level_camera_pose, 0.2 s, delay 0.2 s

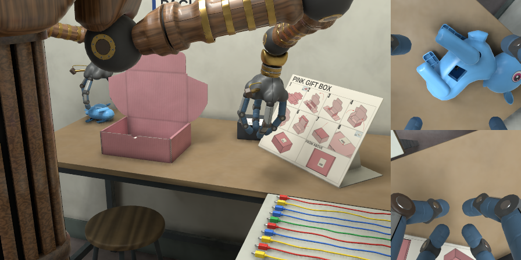R 191 458 1363, -15 98 11, -11 -12 99, 31, tips 0 -26 179, 25 0 179, 0 25 178, -26 0 178. L -432 534 2012, 0 100 -1, -89 1 46, 154, tips 0 87 179, 86 0 179, 0 -87 179, -86 0 179. Base. Camera 626, 0 32 95, 100 1 0
R548615591485598511489488599031t500500500i500500500m500500500r500500500 L392633753500600499411501546154t500500500i500500500m500500500r500500500 B500500500

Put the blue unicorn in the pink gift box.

R548615591485598511489488599032t500501500i501500500 L392648753500600500412500547154t500499500m500499500
